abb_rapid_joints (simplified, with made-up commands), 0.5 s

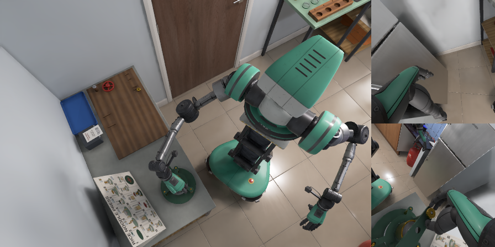R joints 60 31 -45 64 89 -88 -69, 547 -168 280, 0 -1 -100, -1 100 -1, 34, tips 15 22 125, 24 71 125, 6 71 126, -10 41 64, -22 40 58. L joints -57 25 36 127 44 -46 0, 226 441 121, -1 -1 -100, -98 -18 2, 96, tips 15 12 123, 21 -101 126, 4 -106 126, -13 -107 122, -28 -104 102. Torso joints 438. Base. Camera 646 48 1609, -27 -29 -92, -64 77 -5
T_ROB_R: MoveAbsJ [60.0,31.0,-45.5,63.7,88.6,-87.9,-68.9], v10, fine, tool0;
T_ROB_R: g_MoveTo 33.5;
T_ROB_R: Set_thumb [15.1,22.4,124.5];
T_ROB_R: Set_index [24.1,70.9,125.2];
T_ROB_R: Set_middle [6.1,71.0,125.6];
T_ROB_R: Set_ring [-10.0,40.9,64.4];
T_ROB_R: Set_little [-21.7,39.9,58.3];
T_ROB_L: MoveAbsJ [-56.7,25.5,36.1,126.5,43.5,-46.0,0.5], v10, fine, tool0;
T_ROB_L: g_MoveTo 96.0;
T_ROB_L: Set_thumb [15.0,11.9,123.1];
T_ROB_L: Set_index [21.2,-101.1,125.7];
T_ROB_L: Set_middle [3.6,-106.0,125.7];
T_ROB_L: Set_ring [-12.6,-107.2,121.9];
T_ROB_L: Set_little [-27.9,-104.1,102.4];
Set_torso [438.1];
Set_base [0.0,0.0,0.0];

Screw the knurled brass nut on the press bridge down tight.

T_ROB_R: MoveAbsJ [66.6,23.5,-48.1,48.3,89.7,-98.8,-89.9], v150, fine, tool0;
T_ROB_R: g_MoveTo 7.1;
T_ROB_R: Set_thumb [15.1,28.9,124.2];
T_ROB_R: Set_index [23.7,63.4,125.3];
T_ROB_R: Set_middle [6.1,62.6,125.7];
T_ROB_R: Set_ring [-10.0,39.9,66.1];
T_ROB_R: Set_little [-21.0,39.3,59.1];
T_ROB_L: Set_thumb [15.0,12.0,123.5];
T_ROB_L: Set_index [21.3,-104.9,124.7];
T_ROB_L: Set_middle [3.7,-106.2,125.7];
T_ROB_L: Set_little [-27.8,-104.4,102.5];
